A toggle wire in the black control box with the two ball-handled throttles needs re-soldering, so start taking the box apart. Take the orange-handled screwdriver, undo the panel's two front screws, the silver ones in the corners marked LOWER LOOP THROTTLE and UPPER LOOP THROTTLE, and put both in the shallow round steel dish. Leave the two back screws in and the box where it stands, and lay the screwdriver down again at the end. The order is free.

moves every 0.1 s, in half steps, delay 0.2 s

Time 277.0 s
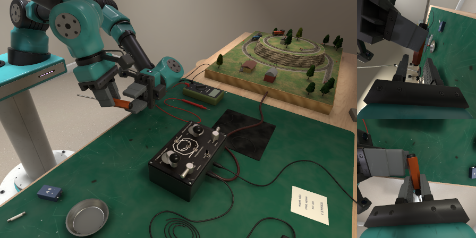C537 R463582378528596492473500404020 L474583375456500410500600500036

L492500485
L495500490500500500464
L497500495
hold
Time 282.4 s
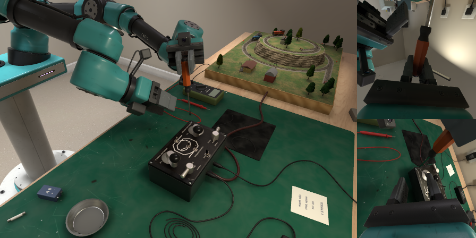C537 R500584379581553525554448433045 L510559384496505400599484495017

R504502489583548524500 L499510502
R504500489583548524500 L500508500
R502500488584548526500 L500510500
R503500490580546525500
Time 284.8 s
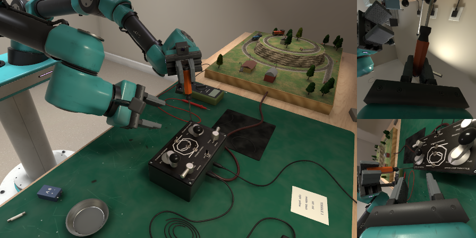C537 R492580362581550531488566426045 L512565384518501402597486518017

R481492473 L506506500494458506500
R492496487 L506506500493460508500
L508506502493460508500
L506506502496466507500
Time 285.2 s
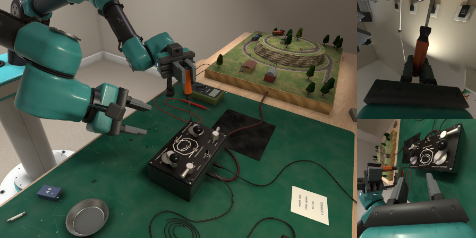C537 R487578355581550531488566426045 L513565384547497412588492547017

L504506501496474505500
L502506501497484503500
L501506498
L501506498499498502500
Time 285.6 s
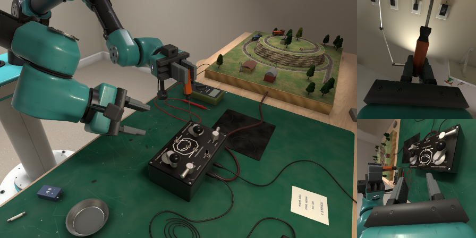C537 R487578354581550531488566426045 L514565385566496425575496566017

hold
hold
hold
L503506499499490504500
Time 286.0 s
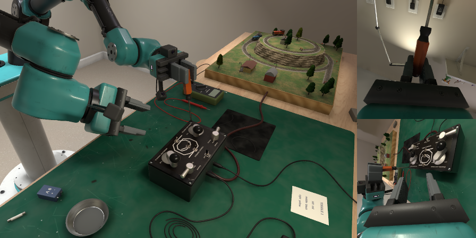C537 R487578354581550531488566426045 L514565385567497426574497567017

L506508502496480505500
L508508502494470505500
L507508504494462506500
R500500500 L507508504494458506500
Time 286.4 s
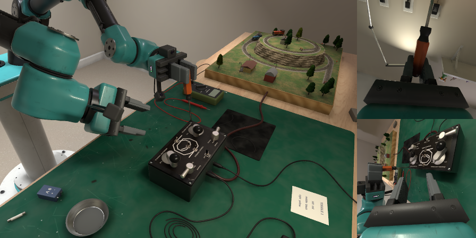C537 R487578354581550531488566426045 L515565385576497435565500576017

L506508506492454506500
L506508506489448507500
L506508506489446507500
L504508508491450508500
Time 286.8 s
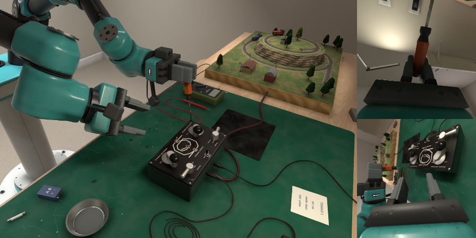C537 R487578354581550531488566426045 L516565387594498465535507593017

L504508508492454506500
L501508504494468505500
hold
hold
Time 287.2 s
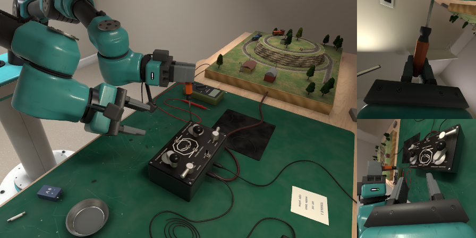C537 R487578354581550531488566426045 L516565388600502496504513599017

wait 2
L500500500
L499492502500502500500
L501490498501514496500
L499492496504530495500
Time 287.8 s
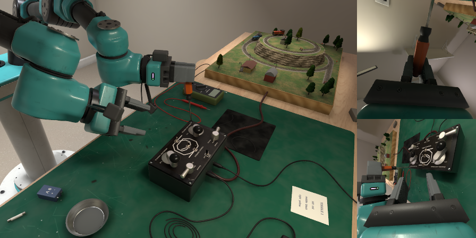C537 R487578354581550531488566426045 L516565388600502496504513599017

L498498493508544494500
L497496491509552492500
L497500491508554494500
L496500492508550494500
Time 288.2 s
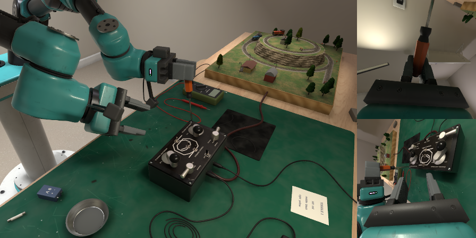C537 R487578354581550531488566426045 L516564387594498466534508594017

L495500494508544494500
L494500494506540494500
L495498496506538494500
L495500496506538494500
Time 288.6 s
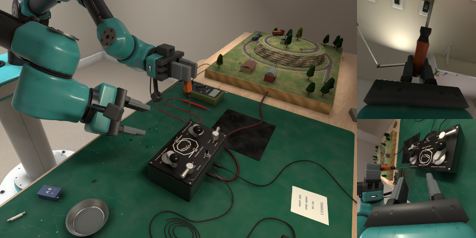C537 R487578354581550531488566426045 L515563385577497436564501577017

L495498496506538494500
L495500496506540494500
L493498496504540493500
L492500498504540493500
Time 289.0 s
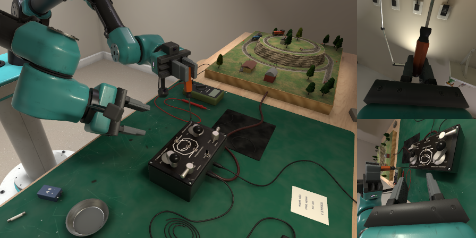C537 R487578354581550531488566426045 L514563384555498417583494555017

L492500498506540494500
L494500498506540494500
L494500500504542493500
L494502500504542493500
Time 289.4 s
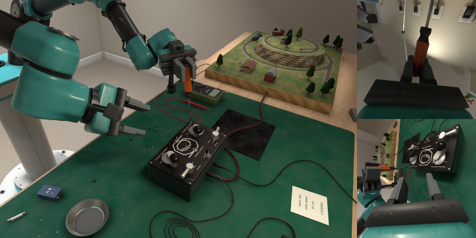C537 R487578354581550531488566426045 L512563383529501404595489528017

L494502500504540493500
L496502501504532495500
L495502503503520499500
L497500503501510498500
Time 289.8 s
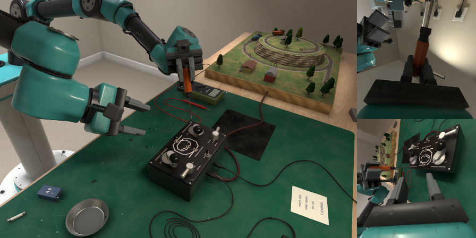C537 R487578354581550531488566426045 L511564383501505400599484500017

hold
hold
hold
hold
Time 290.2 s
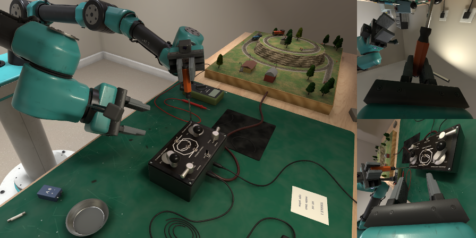C537 R487578354581550531488566426045 L511564384496505400599483496017

L500500500
L501508498
L501514498
L500512500
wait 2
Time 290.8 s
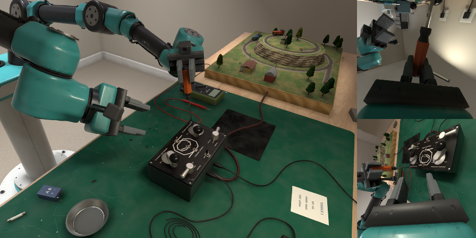C537 R487578354581550531488566426045 L511565384497504400598483496017

L503506497499494502500
L506506495499484504500
L506506495496472505500
L507506498494464506500
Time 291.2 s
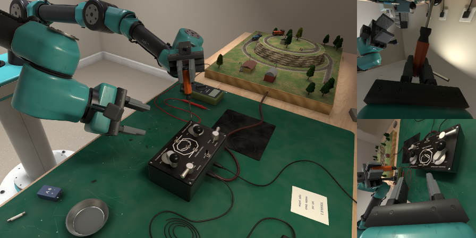C537 R487578354581550531488566426045 L511565384500504400599484499017

L506506500494460506500
L506506500493460508500
L506506500493460508500
L506506500493460508500
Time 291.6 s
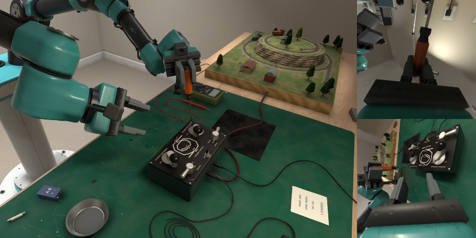C537 R487578354581550531488566426045 L513565384527500404596487527017

L506506502493460508500
L506506502493462508500
L506508502493462508500
L506508502493460508500
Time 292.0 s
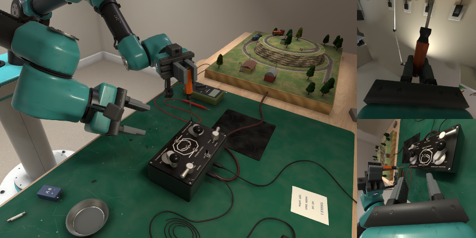C537 R487578354581550531488566426045 L514565384554497416584493554017

L505508504493460508500
L505508504493460508500
L505508504491460508500
L503508503491456508500
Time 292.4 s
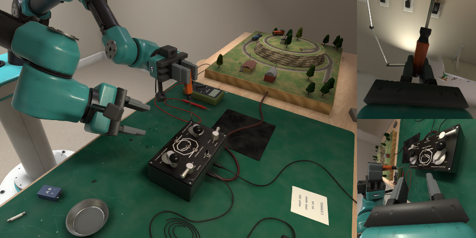C537 R487578354581550531488566426045 L515565385576496436564499577017

L505508506489450509500
L505508506489448509500
L504508508489448509500
L502508507489454507500
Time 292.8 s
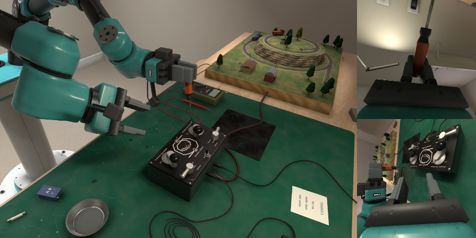C537 R487578354581550531488566426045 L516565387594498467533506594017

L499506504492466506500
L497498501494482505500
L498490499497500501500
L499490496501518498500
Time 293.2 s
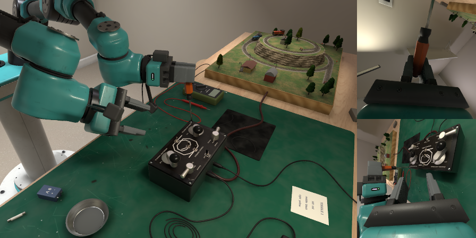C537 R487578354581550531488566426045 L516565389600501496504512599017

L500494494506532495500
L498498493508544494500
L496498492509552492500
L497500491509554492500
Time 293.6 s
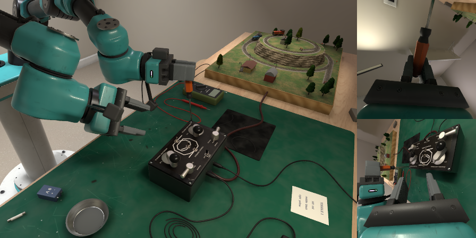C537 R487578354581550531488566426045 L516564387598499479521510597017

L496500492508550494500
L495500494508544494500
L494500494506540494500
L495498494506540494500
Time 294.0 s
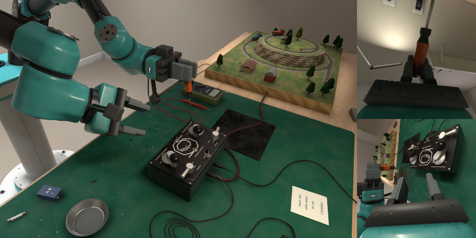C537 R487578354581550531488566426045 L515564386583497444556502583017

L495498494506538494500
L495498496506538494500
L495500496504538495500
L495498496504538495500
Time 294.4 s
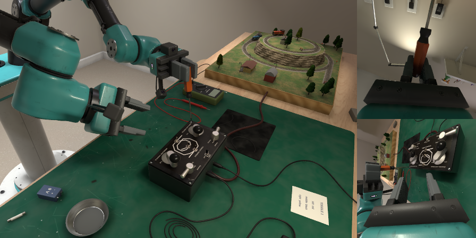C537 R487578354581550531488566426045 L514564384563498422578496563017

L492500498504538493500
L492498498504540493500
L492500498506542494500
L494502500504542493500
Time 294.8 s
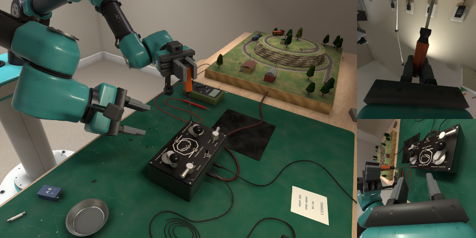C537 R487578354581550531488566426045 L513563383538499408592491538017

L494502500504540493500
L494502500504538493500
L496500501504530495500
L497502503503520497500
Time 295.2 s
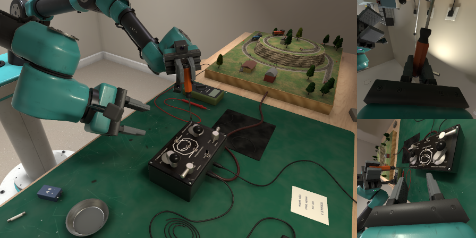C537 R487578354581550531488566426045 L511564383509503400599486509017

L497500503501510498500
L497500501498504499500
hold
hold
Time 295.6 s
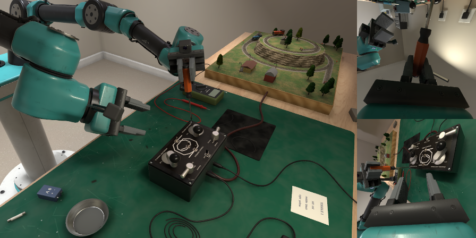C537 R487578354581550531488566426045 L511564383497505400599484496017

L503506499
L503512499
L500510500
hold
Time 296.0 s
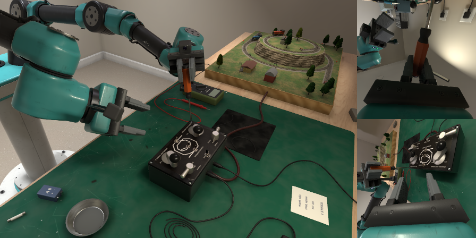C537 R487578354581550531488566426045 L511565383497505400599483496017

hold
L501500498499500502500
L500494500497500501500
L498494499
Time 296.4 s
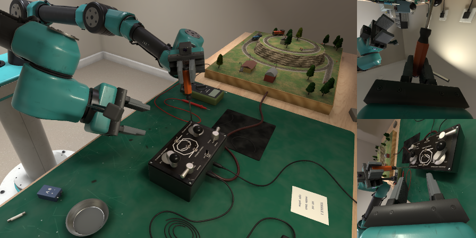C537 R487578354581550531488566426045 L511565383497504400599483496017

L499498497
L501510498
L500514500
hold
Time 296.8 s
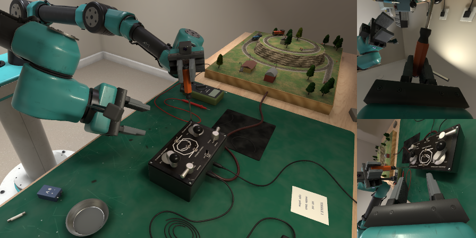C537 R487578354581550531488566426045 L511565383497503400599484496017

hold
L503506497500494500500
L505506497497486501500
L505504497495474503500
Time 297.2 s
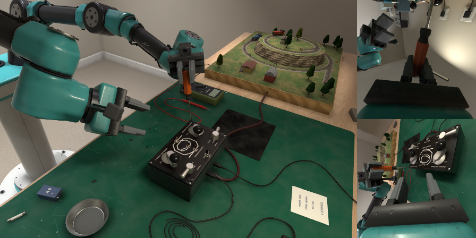C537 R487578354581550531488566426045 L511565383497503400599484497017

L507504498494466505500
L507504498494462506500
L507504498494458506500
L508504500494458506500
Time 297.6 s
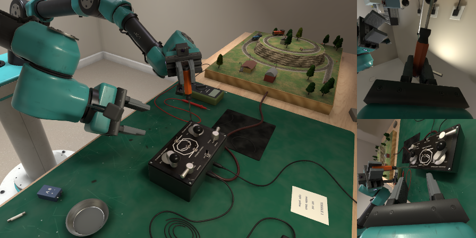C537 R487578354581550531488566426045 L512565383517499401598487517017

L508504500494458506500
L508504502493458508500
L506504502494458506500
L506504502494458506500
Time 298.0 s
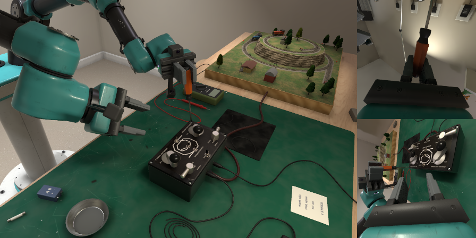C537 R487578354581550531488566426045 L513565384546496411588492546017

L505504504493458508500
L507504504493458508500
L505504504494458506500
L505504504491458508500
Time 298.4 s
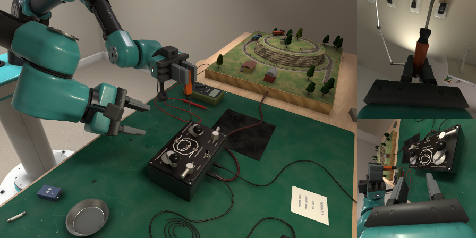C537 R487578354581550531488566426045 L515565385571495430570498571017

L505504506491454508500
L505504506491448508500
L505504506491444508500
L504504508489446509500
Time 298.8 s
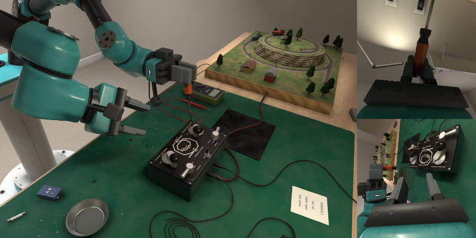C537 R487578354581550531488566426045 L516565386590496457543505590017

L502504507489454507500
L499504504492466504500
L499504502495484503500
hold
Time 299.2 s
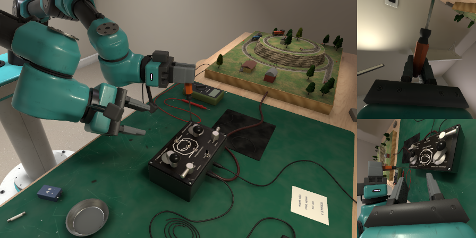C537 R487578354581550531488566426045 L516566388600499493507511599017

hold
hold
L500498500
L501492503498502499500
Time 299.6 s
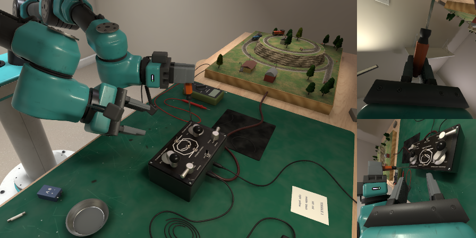C537 R487578354581550531488566426045 L516566388600500497503513599017

L500490500501514498500
L501492496506530495500
L500494492506542494500
L499498491508550494500
